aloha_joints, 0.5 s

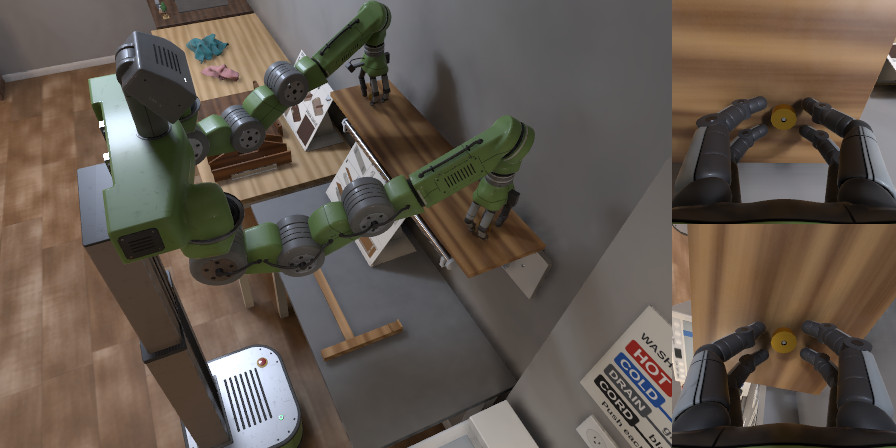R joints 10 78 28 14 70 -160 40, 688 -301 1332, 6 -1 -100, 94 35 5, 39, tips 19 -27 146, 18 27 147, -18 27 147, -18 -27 147. L joints 10 79 31 8 64 -152 -36, 690 300 1331, 7 1 -100, 0 100 1, 37, tips 18 27 147, 18 -27 147, -18 -27 146, -18 27 147. Torso joints 824. Base. Camera 67 -849 2144, 27 62 -74, 92 -39 0
[0.169, 1.382, 0.544, 0.141, 1.114, -2.656, -0.631, 0.30, 0.018, 0.027, 0.147, 0.018, -0.027, 0.147, -0.018, -0.027, 0.146, -0.018, 0.027, 0.147, 0.170, 1.370, 0.497, 0.241, 1.226, -2.787, 0.699, 0.31, 0.019, -0.027, 0.146, 0.018, 0.027, 0.147, -0.018, 0.027, 0.147, -0.018, -0.027, 0.147, 0.824, 0.000, 0.000, 0.000]

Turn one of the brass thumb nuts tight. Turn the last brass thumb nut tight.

[0.173, 1.398, 0.517, 0.145, 1.074, -2.636, 0.443, 0.30, 0.018, 0.027, 0.147, 0.018, -0.028, 0.146, -0.018, -0.028, 0.146, -0.018, 0.027, 0.146, 0.168, 1.343, 0.500, 0.285, 1.189, -2.741, -0.444, 0.31, 0.019, -0.028, 0.146, 0.018, 0.027, 0.147, -0.018, 0.028, 0.147, -0.018, -0.027, 0.147, 0.826, 0.000, 0.000, 0.000]
